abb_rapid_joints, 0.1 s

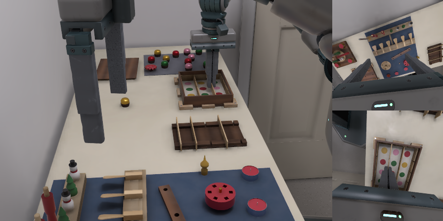R joints 130 51 -113 128 115 -82 -29, 446 -243 33, 0 0 -100, 98 18 0, 2. L joints 151 36 -138 63 132 -108 13, 583 432 303, 0 0 -100, 0 -100 0, 128. Torso joints 391. Base. Camera 438 910 563, 11 -87 -48, -99 -12 -3
T_ROB_R: MoveAbsJ [130.3,50.6,-113.2,128.3,114.9,-82.3,-29.3], vmax, fine, tool0;
T_ROB_R: g_MoveTo 1.9;
T_ROB_L: MoveAbsJ [150.6,36.5,-138.0,62.9,131.6,-107.5,12.7], vmax, fine, tool0;
T_ROB_L: g_MoveTo 128.0;
Set_torso [391.2];
Set_base [0.0,0.0,0.0];

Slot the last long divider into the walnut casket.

T_ROB_R: MoveAbsJ [129.6,50.8,-113.5,128.5,114.1,-81.8,-29.2], vmax, fine, tool0;
T_ROB_R: g_MoveTo 0.0;
Set_base [0.1,0.0,0.0];
